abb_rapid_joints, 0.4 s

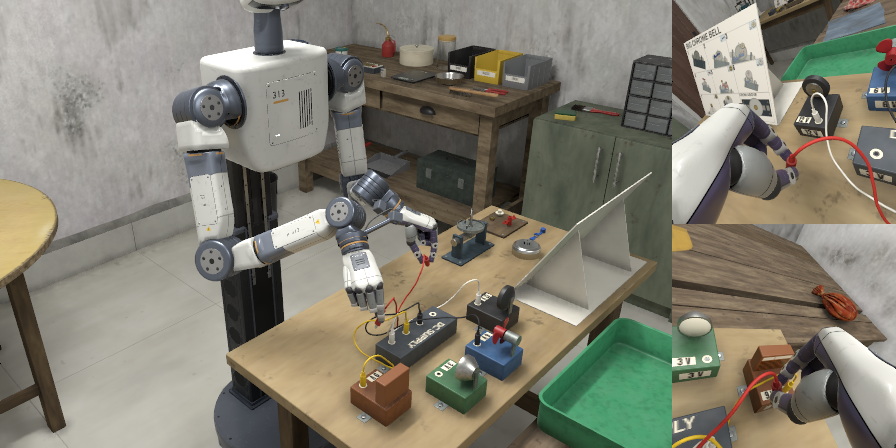R joints 18 12 -30 109 -20 -90 67, 567 -162 163, 26 5 -97, 77 -61 17, 0, tips 14 35 124, 16 56 125, 7 45 63, -10 43 56, -22 41 51. L joints 1 7 -36 120 -39 -94 73, 463 128 137, 28 -2 -96, -71 -68 -20, 1, tips 14 -35 125, 16 -57 126, 7 -45 63, -10 -43 56, -22 -42 51. Torso joints 832. Base. Camera 1298 -981 937, -64 62 -46, 70 72 -2
T_ROB_R: MoveAbsJ [17.8,12.2,-29.9,109.1,-20.2,-90.4,67.4], vmax, fine, tool0;
T_ROB_R: g_MoveTo 0.2;
T_ROB_R: Set_thumb [13.9,35.4,124.3];
T_ROB_R: Set_index [15.9,56.1,125.5];
T_ROB_R: Set_middle [6.7,45.1,62.7];
T_ROB_R: Set_ring [-10.3,42.7,55.7];
T_ROB_R: Set_little [-21.8,41.4,50.9];
T_ROB_L: MoveAbsJ [1.5,7.4,-36.1,120.0,-38.5,-93.8,73.2], vmax, fine, tool0;
T_ROB_L: g_MoveTo 1.1;
T_ROB_L: Set_thumb [14.2,-34.9,124.6];
T_ROB_L: Set_index [15.9,-56.8,125.9];
T_ROB_L: Set_middle [6.7,-45.2,62.6];
T_ROB_L: Set_ring [-9.9,-43.0,55.9];
T_ROB_L: Set_little [-22.1,-41.8,51.1];
Set_torso [832.2];
Set_base [0.0,0.0,0.0];

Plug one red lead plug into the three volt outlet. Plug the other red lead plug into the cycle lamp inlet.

T_ROB_R: MoveAbsJ [23.8,11.8,-32.4,92.3,-15.5,-73.6,93.2], vmax, fine, tool0;
T_ROB_R: g_MoveTo 0.4;
T_ROB_R: Set_thumb [19.2,56.9,116.0];
T_ROB_R: Set_index [19.4,34.9,116.4];
T_ROB_R: Set_middle [6.7,44.6,63.1];
T_ROB_R: Set_ring [-10.4,43.0,55.3];
T_ROB_R: Set_little [-21.1,40.7,51.3];
T_ROB_L: MoveAbsJ [7.2,7.8,-40.8,110.1,-34.3,-87.0,102.5], vmax, fine, tool0;
T_ROB_L: g_MoveTo 0.0;
T_ROB_L: Set_thumb [15.3,-50.9,119.3];
T_ROB_L: Set_index [18.8,-40.7,119.5];
T_ROB_L: Set_middle [6.7,-44.7,62.9];
T_ROB_L: Set_ring [-10.0,-43.3,55.7];
T_ROB_L: Set_little [-21.8,-41.8,51.1];
Set_base [0.0,-0.1,0.0];
